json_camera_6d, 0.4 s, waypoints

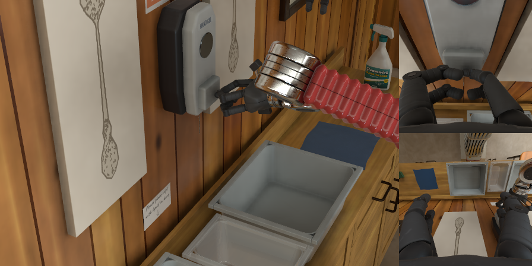R 316 -334 1645, 1 85 53, -49 46 -73, 126, tips 18 -74 147, 18 74 147, -18 74 147, -18 -74 147. L 50 -95 1659, -83 -3 55, 50 -47 73, 0, tips 0 0 146, 18 -12 108, -18 -11 108, -18 11 108. Camera 2141, -1 -85 -53
{"right": {"position": [0.316, -0.334, 1.645], "rotation": [0.869, 0.254, -0.424, -0.494, 0.465, -0.735], "gripper": 0.126, "thumb": [0.018, -0.074, 0.147], "index": [0.018, 0.074, 0.147], "middle": [-0.018, 0.074, 0.147], "ring": [-0.018, -0.074, 0.147]}, "left": {"position": [0.050, -0.095, 1.659], "rotation": [-0.234, -0.884, -0.405, 0.499, -0.467, 0.730], "gripper": 0.000, "thumb": [0.000, 0.000, 0.146], "index": [0.018, -0.012, 0.108], "middle": [-0.018, -0.011, 0.108], "ring": [-0.018, 0.011, 0.108]}}

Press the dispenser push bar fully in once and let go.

{"right": {"position": [0.315, -0.334, 1.646], "rotation": [0.869, 0.254, -0.424, -0.494, 0.465, -0.735], "gripper": 0.126, "thumb": [0.018, -0.074, 0.147], "index": [0.018, 0.074, 0.147], "middle": [-0.018, 0.074, 0.147], "ring": [-0.018, -0.074, 0.147]}, "left": {"position": [0.034, -0.100, 1.666], "rotation": [-0.244, -0.883, -0.402, 0.495, -0.470, 0.731], "gripper": 0.000, "thumb": [0.000, 0.001, 0.146], "index": [0.018, -0.012, 0.109], "middle": [-0.018, -0.011, 0.109], "ring": [-0.018, 0.012, 0.108]}}
